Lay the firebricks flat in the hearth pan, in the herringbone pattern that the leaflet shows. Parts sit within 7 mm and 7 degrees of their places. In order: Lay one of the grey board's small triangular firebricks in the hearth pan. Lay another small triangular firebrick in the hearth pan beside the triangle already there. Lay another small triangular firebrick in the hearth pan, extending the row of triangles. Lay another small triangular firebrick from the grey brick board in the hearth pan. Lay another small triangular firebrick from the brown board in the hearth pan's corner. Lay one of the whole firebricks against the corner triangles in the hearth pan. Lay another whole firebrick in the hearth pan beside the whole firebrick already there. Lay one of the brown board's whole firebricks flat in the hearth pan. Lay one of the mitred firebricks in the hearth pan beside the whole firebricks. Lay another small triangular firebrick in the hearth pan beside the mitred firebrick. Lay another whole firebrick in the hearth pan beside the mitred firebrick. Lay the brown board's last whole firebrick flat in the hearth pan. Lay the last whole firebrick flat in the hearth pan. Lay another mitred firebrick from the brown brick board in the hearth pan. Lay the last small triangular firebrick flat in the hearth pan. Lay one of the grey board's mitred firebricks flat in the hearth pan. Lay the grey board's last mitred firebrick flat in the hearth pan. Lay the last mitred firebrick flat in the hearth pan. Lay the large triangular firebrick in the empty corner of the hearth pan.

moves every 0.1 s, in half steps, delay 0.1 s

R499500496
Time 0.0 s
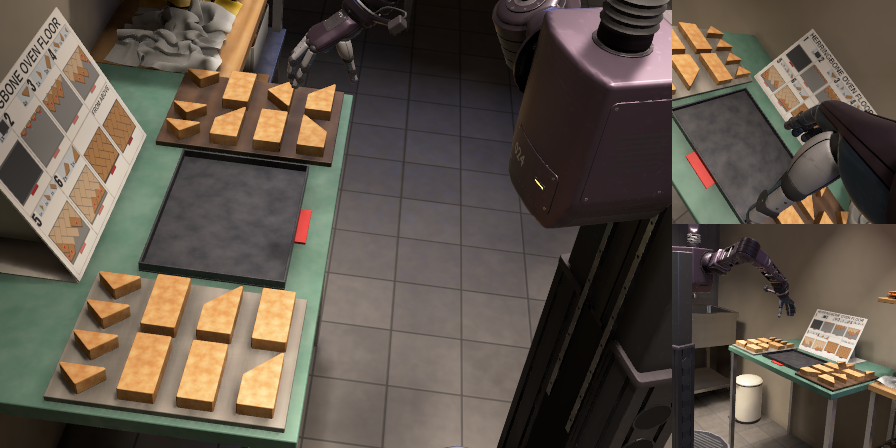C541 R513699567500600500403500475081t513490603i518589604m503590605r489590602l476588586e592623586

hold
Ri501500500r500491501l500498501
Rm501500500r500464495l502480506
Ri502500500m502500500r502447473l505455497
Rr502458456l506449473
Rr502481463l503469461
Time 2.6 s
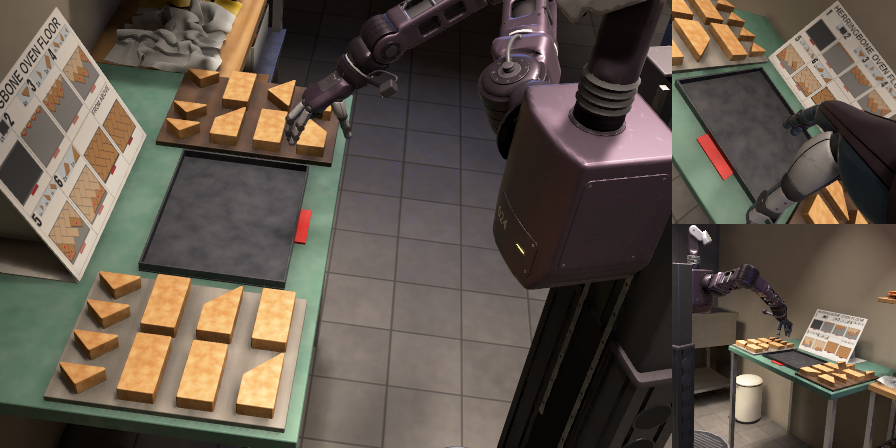C541 R513729566500600500403500475081t513489603i520589604m505590605r492534556l482532550e591654586

R500536498e502544498
R500526498e504536497
hold
hold
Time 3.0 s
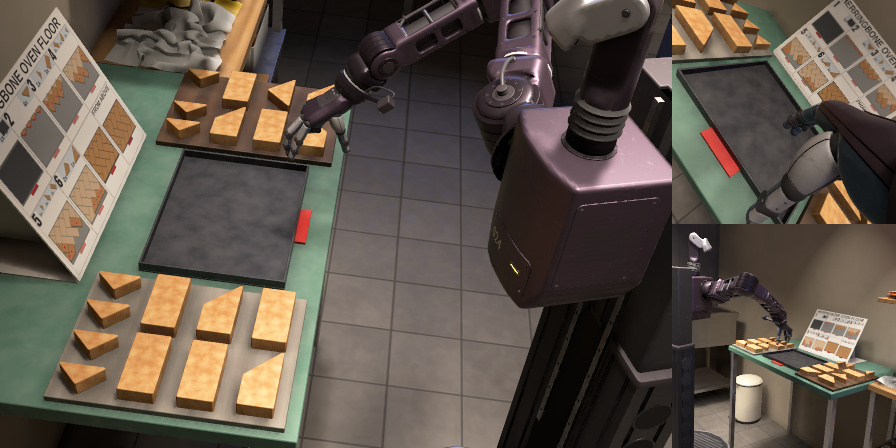C541 R513736567500600500403500475081t513489603i520589604m505590605r492534556l482532550e592660586

hold
hold
hold
B501498498
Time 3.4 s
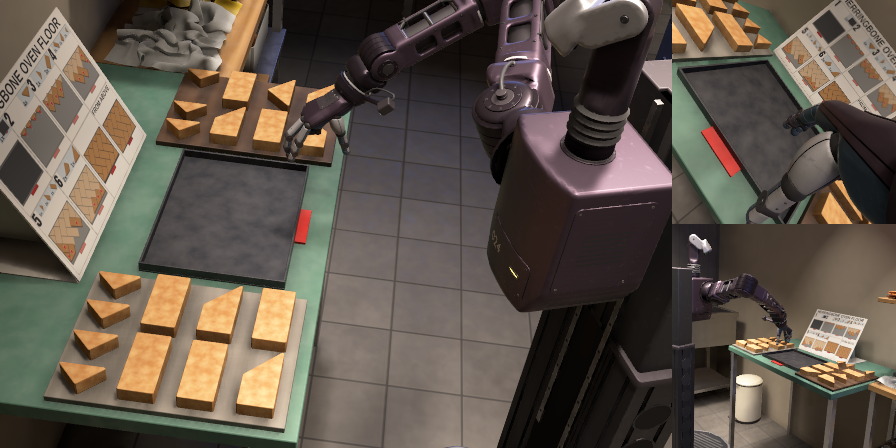C541 R513736567500600500403500475081t513489603i520589604m505590605r492534556l482532550e592660586

B505490488
B512476473
B518463459
B521457453
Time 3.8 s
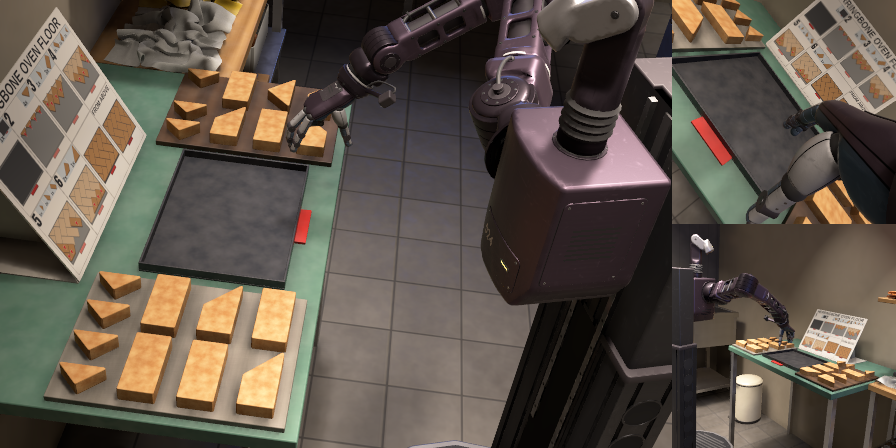C541 R513735579500600500402500482081t513489603i520589604m505590605r492534556l482532550e593660593

B521458454
B517467463
B510481478
hold
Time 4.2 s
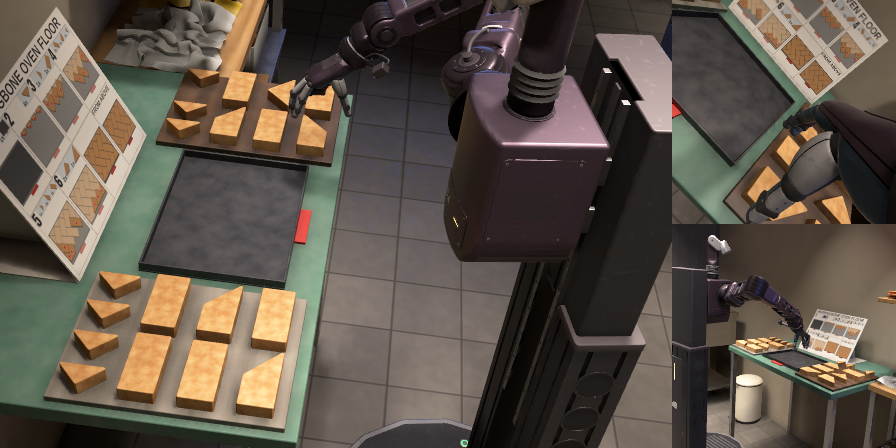C541 R514736601500600499400500492081t513489603i520589604m505590605r492534556l482532550e596660606

hold
hold
hold
hold
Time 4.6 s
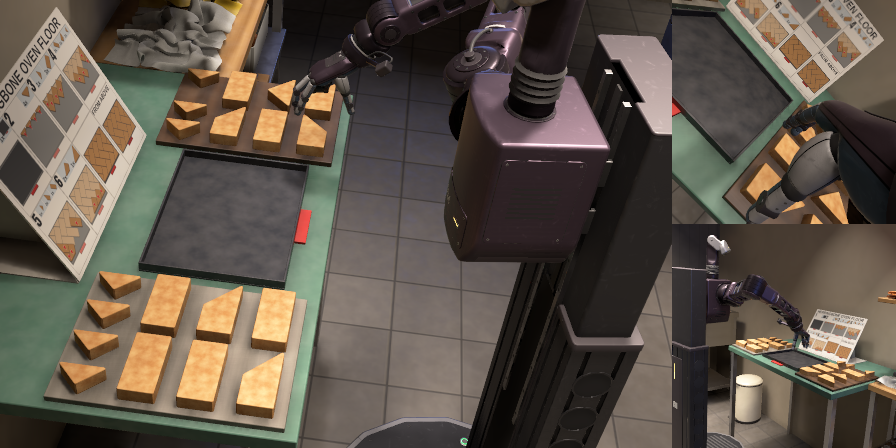C541 R515736600500600500400500492081t513489603i520589604m505590605r492534556l482532550e596660605

hold
hold
R497502494
R490518487500502500500
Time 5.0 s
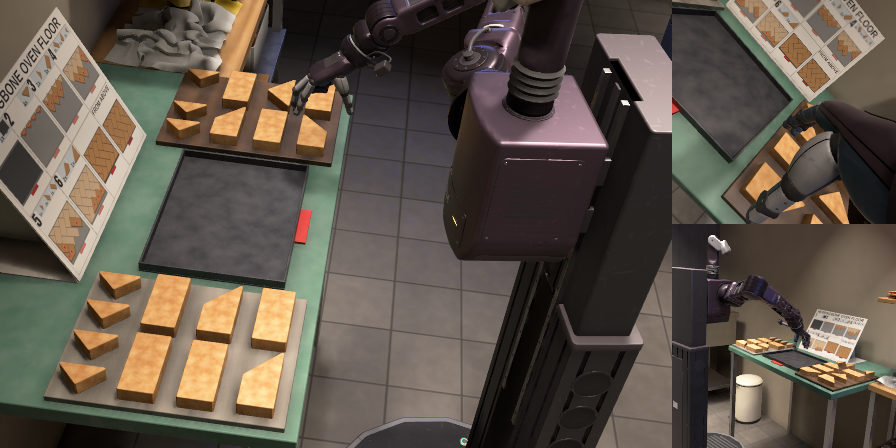C541 R514736600500600500400500492081t513489603i520589604m505590605r492534556l482532550e596660605

R476534473500504500500
R454532446498508498500
R432518421498514498500t500505501i500493501m500494500
R415504403498518500500t500512501i500486501m500488500
